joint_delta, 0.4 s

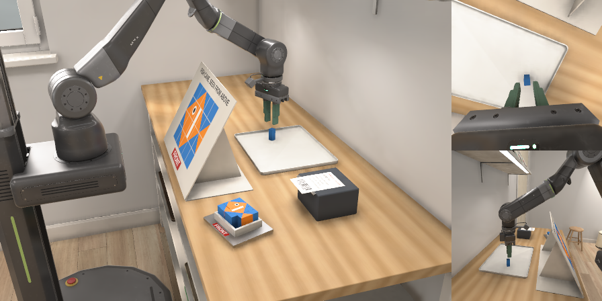R joints -10 56 67 0 57 -14, 668 41 80, 0 0 -100, -40 91 0, 26. Torso joints 478. Base. Camera 163 -1298 650, 23 87 -43, 96 -27 -3

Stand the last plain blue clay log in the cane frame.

R500514507500475505500 B500500500
